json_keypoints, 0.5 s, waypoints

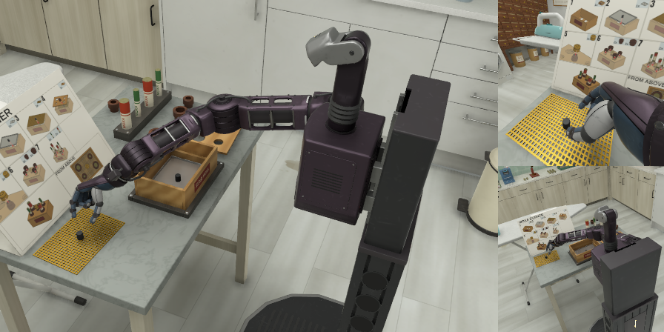R 596 244 56, -2 59 -81, 100 4 0, 24, tips 13 14 104, 13 65 105, 6 36 62, -8 34 55, -18 32 50. Base. Camera -91 988 996, 26 -73 -63, -93 -37 5
{"arm": {"points": [599.0, 173.4, 153.0, 574.2, 242.7, 55.7, 618.3, 244.5, 55.8], "thumb": [12.9, 13.8, 104.2], "index": [12.9, 64.5, 105.3], "middle": [5.6, 36.4, 61.9], "ring": [-8.4, 33.7, 55.4], "little": [-17.5, 32.4, 49.6]}, "base": [0.0, 0.0, 0.000]}

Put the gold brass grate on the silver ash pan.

{"arm": {"points": [598.0, 183.8, 135.6, 577.5, 253.1, 38.1, 614.2, 254.4, 38.2], "thumb": [12.9, 18.8, 104.2], "index": [12.9, 59.5, 105.3], "middle": [5.6, 36.5, 60.9], "ring": [-8.4, 33.7, 55.1], "little": [-17.4, 32.9, 48.7]}, "base": [0.3, 0.0, 0.000]}
